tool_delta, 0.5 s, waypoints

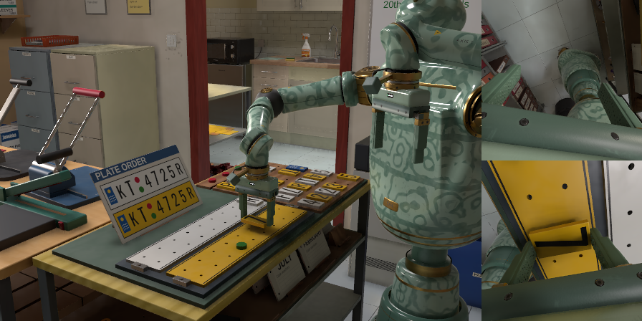R 40 563 1358, 1 100 0, -82 0 57, 75. L 301 272 1000, 0 100 0, -39 0 92, 110. Base. Camera 629, 0 28 96, 100 1 0

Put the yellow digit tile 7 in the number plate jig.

R506497508500501496490 L499501500 B500500500
